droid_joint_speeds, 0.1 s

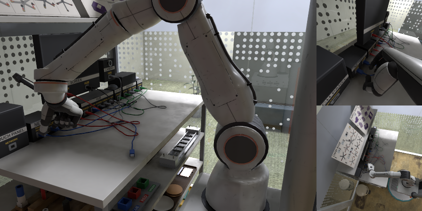R joints -9 20 105 -72 52 123, 726 -29 44, 44 7 -90, 17 -99 1, 11, tips 24 44 155, 25 90 157, 9 62 102, -14 58 89, -31 56 82. Torso joints 442. Base. Camera -1 608 415, 40 -87 -30, -91 -42 -1

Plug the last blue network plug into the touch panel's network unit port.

[0.19, -0.25, 0.26, 0.29, -0.56, -0.72, 0.92, 0.000, 0.000, 0.000, 0.000, 0.000, 0.000, 0.000, 0.000, 0.000, 0.000, 0.000, 0.000, 0.005, 0.000, 0.018, 0.000, 0.000, 0.000, 0.00]
